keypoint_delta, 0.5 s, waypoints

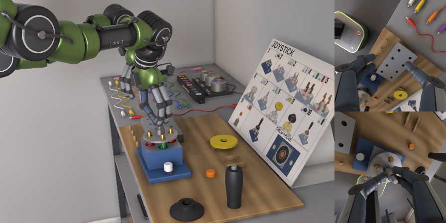R -49 462 1094, 20 95 -23, 63 -31 -72, 10, tips 0 -15 144, 12 12 146, -12 12 146. L -109 459 1322, -5 100 -5, 73 7 68, 63, tips 0 41 145, 12 -39 147, -12 -40 147. Base. Camera 601, -2 37 93, 100 6 0

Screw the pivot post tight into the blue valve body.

R542500507450497486397504494t500506498i500495498m500493497 L500500500503500503497500497i500501500m500500500 B500500500
